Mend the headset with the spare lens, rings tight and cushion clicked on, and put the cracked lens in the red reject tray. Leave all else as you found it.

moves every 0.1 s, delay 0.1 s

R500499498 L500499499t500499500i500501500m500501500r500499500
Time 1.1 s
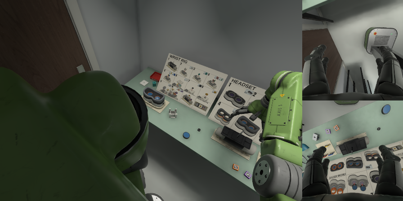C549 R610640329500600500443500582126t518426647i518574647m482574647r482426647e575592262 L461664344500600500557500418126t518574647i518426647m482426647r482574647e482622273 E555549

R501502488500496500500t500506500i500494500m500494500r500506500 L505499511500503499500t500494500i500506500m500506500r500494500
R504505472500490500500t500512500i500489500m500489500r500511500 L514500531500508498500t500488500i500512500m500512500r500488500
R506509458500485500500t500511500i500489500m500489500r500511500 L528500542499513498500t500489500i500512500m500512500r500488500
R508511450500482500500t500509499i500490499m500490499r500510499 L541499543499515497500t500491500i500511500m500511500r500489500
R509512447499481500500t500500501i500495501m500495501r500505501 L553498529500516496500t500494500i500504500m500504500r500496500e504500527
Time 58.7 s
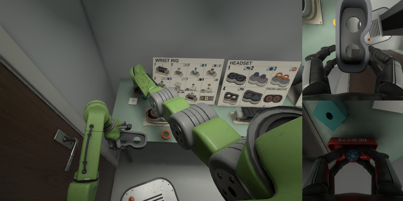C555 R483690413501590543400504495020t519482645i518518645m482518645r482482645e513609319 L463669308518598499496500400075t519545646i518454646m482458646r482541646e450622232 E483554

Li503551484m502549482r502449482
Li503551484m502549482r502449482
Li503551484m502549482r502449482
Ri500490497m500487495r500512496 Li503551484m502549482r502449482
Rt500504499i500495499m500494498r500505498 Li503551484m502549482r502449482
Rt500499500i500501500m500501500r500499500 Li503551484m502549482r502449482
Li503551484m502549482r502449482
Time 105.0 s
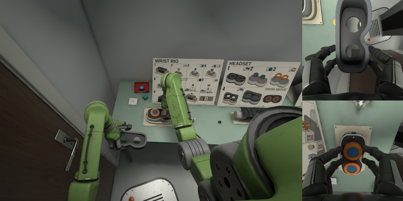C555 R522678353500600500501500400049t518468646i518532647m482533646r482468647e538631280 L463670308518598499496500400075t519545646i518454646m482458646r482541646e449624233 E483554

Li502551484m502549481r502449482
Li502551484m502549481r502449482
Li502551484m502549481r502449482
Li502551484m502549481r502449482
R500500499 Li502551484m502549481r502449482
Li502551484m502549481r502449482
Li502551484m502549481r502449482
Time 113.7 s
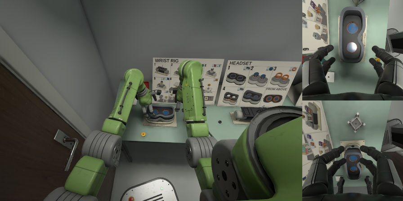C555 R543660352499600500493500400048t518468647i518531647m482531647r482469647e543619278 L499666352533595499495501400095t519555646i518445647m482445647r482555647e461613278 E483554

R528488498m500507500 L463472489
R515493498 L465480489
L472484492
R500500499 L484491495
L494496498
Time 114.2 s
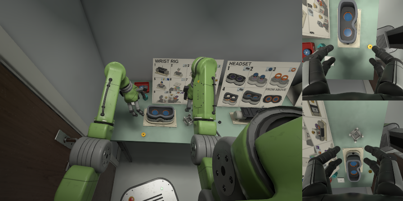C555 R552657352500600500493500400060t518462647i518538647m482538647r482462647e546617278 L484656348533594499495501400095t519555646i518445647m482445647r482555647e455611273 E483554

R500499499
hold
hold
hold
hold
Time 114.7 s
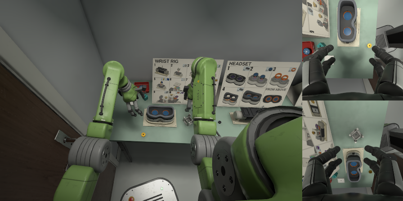C555 R552657352500600500493500400060t518462647i518538647m482538647r482462647e545617278 L484656348533594499495500400095t519555646i518445647m482445647r482555647e454611274 E483554

hold
hold
hold
hold
hold
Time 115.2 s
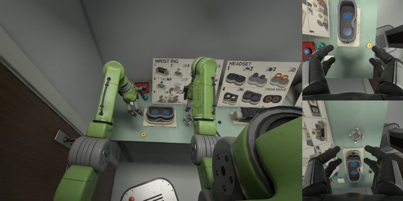C555 R552657352500600500493500400060t518462647i518538647m482538647r482462647e545617278 L484656348533594499495500400095t519555646i518445647m482445647r482555647e454611274 E483554

done
